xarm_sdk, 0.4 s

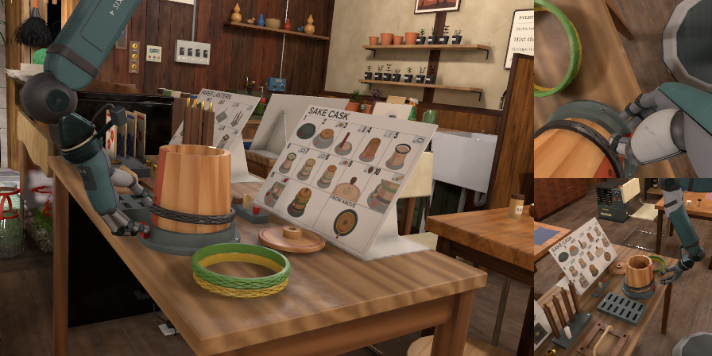R 378 156 92, 75 57 -34, -17 -33 -93, 30, tips 20 50 120, 21 96 126, 4 94 125. Base. Camera 360 -691 323, 26 94 -20, 96 -25 9
arm.set_servo_cartesian([378.1, 156.3, 92.5, -110.0, -8.6, -49.9])
arm.set_gripper_position(263)
arm.move_thumb(19.9, 50.3, 120.3)
arm.move_index(21.2, 95.8, 125.7)
arm.move_middle(3.6, 94.2, 125.3)
base.move(0.0, 0.0, 0.0)

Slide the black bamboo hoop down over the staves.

arm.set_servo_cartesian([381.0, 160.5, 92.8, -113.6, -7.1, -50.2])
arm.set_gripper_position(260)
arm.move_thumb(17.6, 50.6, 120.3)
arm.move_index(21.2, 95.7, 125.7)
arm.move_middle(3.6, 93.6, 125.4)
